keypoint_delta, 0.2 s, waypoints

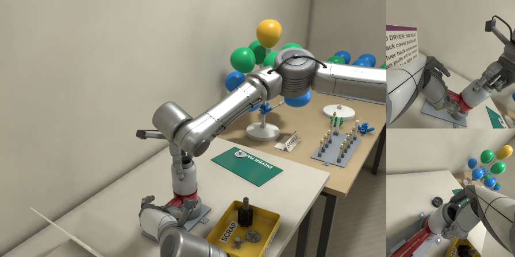R -51 562 832, 2 100 0, 22 0 98, 67, tips 12 9 134, 26 92 136, 7 93 135, -11 47 60. L -88 583 704, 27 34 90, 96 0 -29, 55, tips 11 -2 134, 16 -100 135, 6 -47 80, -11 -44 71. Base. Camera 735, -2 46 89, 100 4 0

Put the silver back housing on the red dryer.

R500502500501500504499500496t500499500i500501500m500501500r500499500 L500500501504501497496501500t500500500i500500500m500500499r500500499 B500500500
